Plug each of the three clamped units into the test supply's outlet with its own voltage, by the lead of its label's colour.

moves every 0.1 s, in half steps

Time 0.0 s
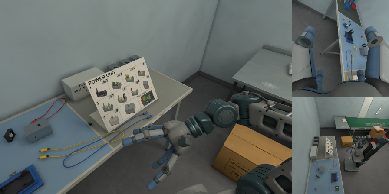C539 R504612325417551478475501597161t500407658i593500658m500593658r407500658e599558295

hold
R500494500
R500482500e500482500
R500464500e500464500
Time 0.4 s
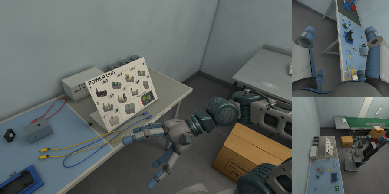C539 R504609325417551478475501597161t500407658i593500658m500593658r407500658e599557295

R500452500e500454500
R500448500e502456498
R500450500e500456500
R500454500e500456500
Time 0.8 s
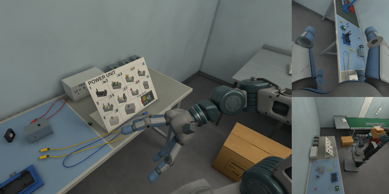C539 R504598325417551478475501597161t500407658i593500658m500593658r407500658e600547295

R500460500e500456502
R500472500e498458504
hold
hold
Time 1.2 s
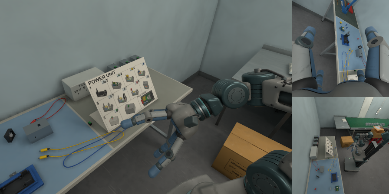C539 R504594325417551478475501597161t500407658i593500658m500593658r407500658e599539296

hold
hold
hold
B500500499
B501500493
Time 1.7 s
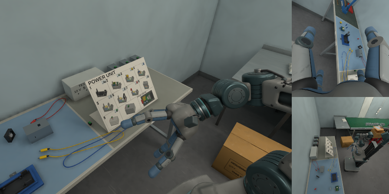C539 R504594325417551478475501597161t500407658i593500658m500593658r407500658e599540295

B503500483
B505500471
B507500461
B508500452
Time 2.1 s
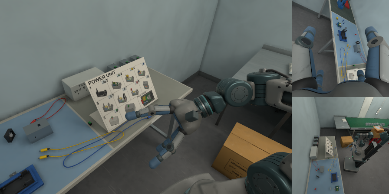C539 R507594332415551486484501599161t500407658i593500658m500593658r407500658e599540294

B509500444
B511499437
R500500502 B512499431
B513499427
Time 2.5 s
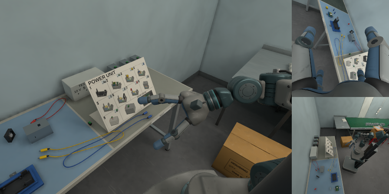C539 R515594347414551503504501600161t500407658i593500658m500593658r407500658e598540291

B513499424
B514499421
B514499419
B514499420
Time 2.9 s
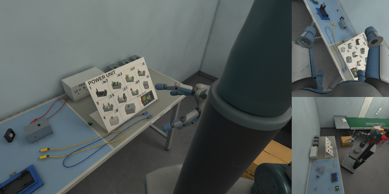C539 R527594360416551520524501597161t500407658i593500658m500593658r407500658e597540288

B513499423
B512499427
B512499432
B511499439
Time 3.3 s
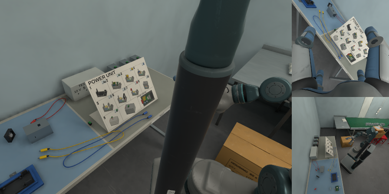C539 R544594372424551540548501588161t500407658i593500658m500593658r407500658e594540285

R500500500 B509499447
B508499455
B506499464
B505499474
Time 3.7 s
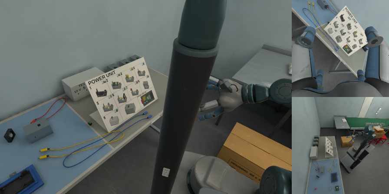C539 R553594376429551549558501582161t500407658i593500658m500593658r407500658e592540284

B503500484
R498500500 B502500494
B508500499
B520500501
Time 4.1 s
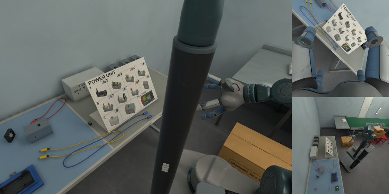C539 R555593377431551551560501580161t500407658i593500658m500593658r407500658e592540284

B534500501
B546500502
R500500502 B555500501
B559500501
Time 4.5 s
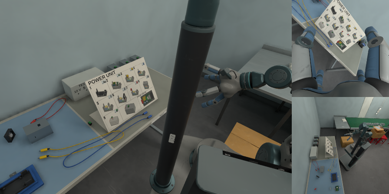C539 R562594399431551551560501580161t500407658i593500658m500593658r407500658e598540302

B561500501
B559500501
B553500500
B544500500
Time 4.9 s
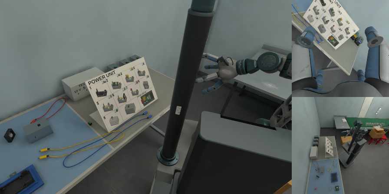C539 R569594420431551551560501580161t500407658i593500658m500593658r407500658e605540326

B534500500
B521500500
B508500501
B501500505
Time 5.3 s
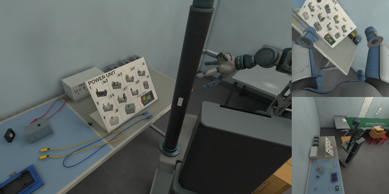C539 R571594429431551551560501580161t500407658i593500658m500593658r407500658e608540336

B501500513
B503500523
B504500533
B505500541
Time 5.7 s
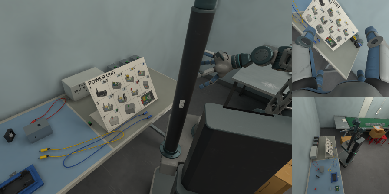C539 R566594430427551545553501585161t500407658i593500658m500593658r407500658e610540339

B507500548
B508500555
B509500562
R498500498 B509500568
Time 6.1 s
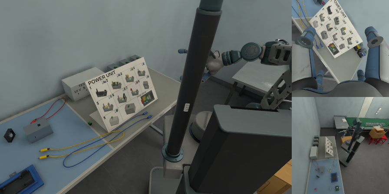C539 R554594431420551532538501592161t500407658i593500658m500593658r407500658e613540348

R498500500 B510501573
B511501578
B511501580
B511501582
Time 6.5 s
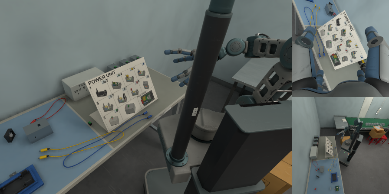C539 R541594429415551515519501598161t500407658i593500658m500593658r407500658e615540361

B512501583
B512501583
B511501582
B511501579
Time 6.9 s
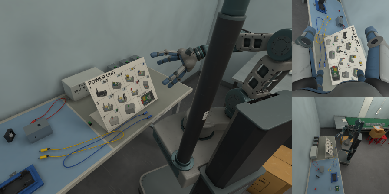C539 R523594422414551492491501600161t500407658i593500658m500593658r407500658e614540376

B511501576
B510501572
B509501567
B509501560
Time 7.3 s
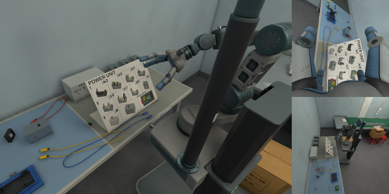C539 R512594414418551474470501595161t500407658i593500658m500593658r407500658e610540388

B508501553
B506500546
B505500539
B504500530
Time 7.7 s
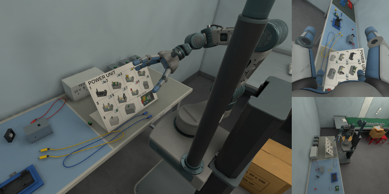C539 R505594407422551463458501591161t500407658i593500658m500593658r407500658e605540396

R500500502 B503500522
B502500512
hold
hold
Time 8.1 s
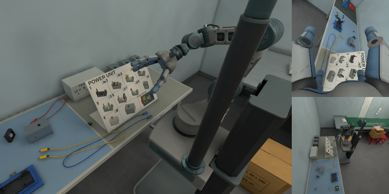C539 R504594406424551460455501589161t500407658i593500658m500593658r407500658e604540398

hold
R497500508506500500500t500508500i492500500m500492500r508500500 B500500500
R491502517514500497500t500512500i488500500m500488500r512500500
R484502527522498496500t500511500i489500500m500489500r511500500
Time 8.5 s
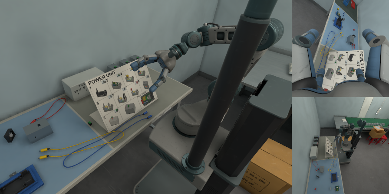C539 R503594408424554464454496589149t500417658i584500658m500584658r416500658e604540398

R481500536526498494500t500511499i490500499m500490499r510500499
R477498544531498492500t500511500i489500500m500489500r511500500
R476498548535496489500t500511500i489500500m500489500r511500500
R474498550537494487500t500512500i489500500m500489500r511500500
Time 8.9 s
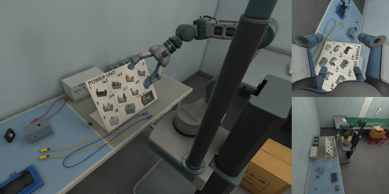C539 R498594418429566475451479584123t500430658i572500658m500571658r428500658e604540403

R472496552535494487500t500511500i489500500m500489500r511500500
R472496550535494485500t500511500i489500500m500489500r511500500
R474496550535492483500t500512500i489500500m500489500r511500500
R474496550533490481500t500512500i489500500m500489500r511500500
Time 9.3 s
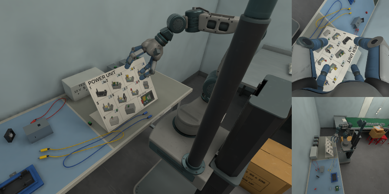C539 R493594429439578489443465574094t500446658i558500658m500558658r442500658e599539410

R474496550533490479500t500512500i488500500m500488500r512500500
R474496550530488478500t500512500i488500500m500488500r512500500
R474496550528486476500t500512500i488500500m500488500r512500500
R472498550526486474500t500512500i487500500m500487500r513500500
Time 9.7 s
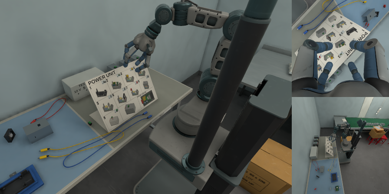C539 R488593438451587500432462562069t500459658i546500658m500546658r454500658e589539419

R472498548524484474500t500506500i487500500m500487500r513500500
R471500546520484472500t500505500i494500500m500494500r506500500
R471502546516482469500i494500500m500494500r506500500
R471506544511480467500t500508497i489500496m500489496r511500496
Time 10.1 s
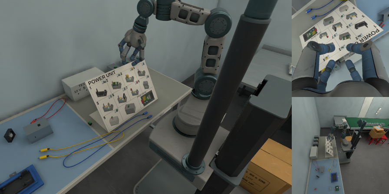C539 R483593450472596507416471546048t500468658i534500658m500534658r466500658e573539426

R471508542508480469500t500501500i497500500m500497500r503500500
R473508536502480472500t500498500
R474510532498480474500i503500501m500503501r497500501
R478510526496484478500
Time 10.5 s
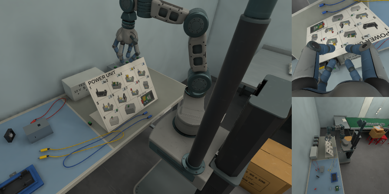C539 R478594457490599505406489532046t500467657i532500657m500532657r468500657e554541432

R483510515497490484500e434498507
R491510509499492490500e452492498
R493510509499494492500
R493510509497494492500
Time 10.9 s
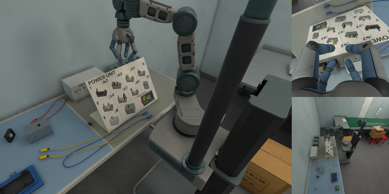C539 R475595459497600502404496527046t500467657i532500657m500532657r468500657e543541433

R491508513497494492500e465492491
R491508513497494492500e458490475
R488508505495494490500e457492463
R488514505491490489500e458498479
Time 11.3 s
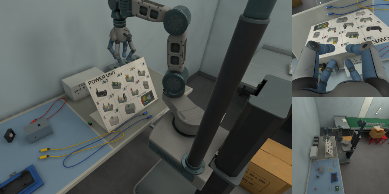C539 R473596460503600498403503522046t500467657i532500657m500532657r468500657e535539429

R487516511489486487500e454504506
R483516519487486485500e446510526
R478516522483482483500
R471518520479480484500
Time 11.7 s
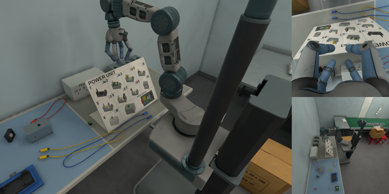C539 R470599464515598488402516509046t500467657i532500657m500532657r468500657e523541433

R473520520477482486500
R477518516479484488500
R485512511485488491500
R488508507490492495500
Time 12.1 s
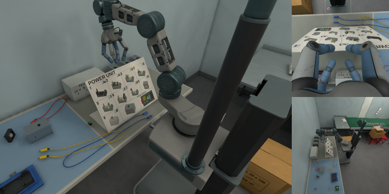C539 R466603467525594477403524496046t500467657i532500657m500532657r468500657e509547440

R494504504494496496500
R498502502
hold
hold
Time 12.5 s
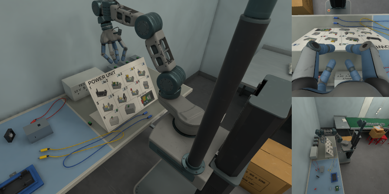C539 R465603467526593475403525494046t500467657i532500657m500532657r468500657e506549442

R502512496500500500500
R501528490498500498500
R503540486496498496500
R505546482496498494500
